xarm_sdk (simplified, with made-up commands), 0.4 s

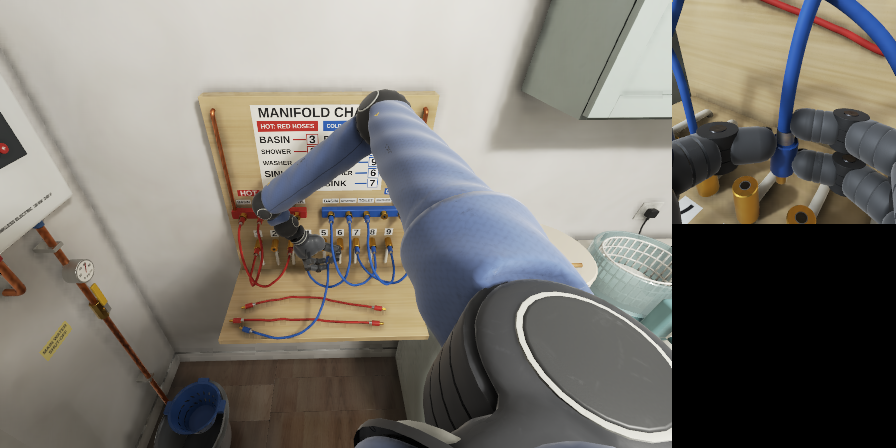R 688 -670 164, -21 -49 -84, 65 57 -50, 9, tips 0 -16 158, 15 13 160, -15 17 161. Base. Head -48 37. Camera 118 -73 970, 53 -59 -60, -74 -67 0
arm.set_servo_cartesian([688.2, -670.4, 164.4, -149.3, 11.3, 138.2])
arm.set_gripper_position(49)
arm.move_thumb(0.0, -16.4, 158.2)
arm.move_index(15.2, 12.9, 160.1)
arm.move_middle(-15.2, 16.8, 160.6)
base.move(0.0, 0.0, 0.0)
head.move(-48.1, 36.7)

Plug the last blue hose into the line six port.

arm.set_servo_cartesian([675.3, -723.9, 158.4, -149.6, 11.8, 138.3])
arm.set_gripper_position(0)
arm.move_thumb(0.0, -5.5, 152.3)
arm.move_index(15.2, 2.9, 155.1)
arm.move_middle(-15.2, 5.7, 155.6)
base.move(-0.1, -0.1, 0.0)
